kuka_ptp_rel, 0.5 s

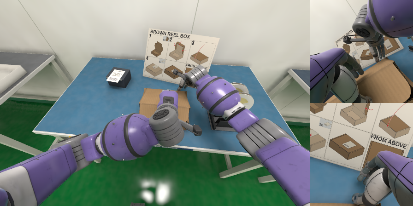R joints 68 17 -49 68 19 -61 66, 662 -82 69, 11 29 -95, 94 -35 0, 29, tips 16 26 125, 21 70 126, 4 69 125, -12 69 121. L joints 53 17 -65 124 -18 -97 63, 446 -22 157, 37 -1 -93, -93 0 -37, 52, tips 15 -13 124, 21 -80 125, 4 -80 125, -13 -81 122. Torso joints 473. Base. Camera 141 8 556, 62 7 -78, 11 -99 0

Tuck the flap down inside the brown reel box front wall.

R: PTP_REL {A1 0.14, A2 -0.17, A3 -0.04, A4 -0.22, A5 0.35, A6 0.17, A7 -0.51}
R: GRIP(32.2)
R: SET_thumb({thumb_x -1.3, thumb_y -1.6, thumb_z -0.3})
L: PTP_REL {A1 -0.64, A2 0.68, A3 -1.35, A4 -0.55, A5 -2.78, A6 1.75, A7 1.13}
L: GRIP(32.0)
L: SET_thumb({thumb_x 1.7, thumb_y -12.6, thumb_z -1.7})
L: SET_index({index_x 0.0, index_y 7.4, index_z -1.0})
L: SET_middle({middle_x -0.1, middle_y 5.2, middle_z -0.5})
L: SET_ring({ring_x 0.0, ring_y 3.7, ring_z 0.0})
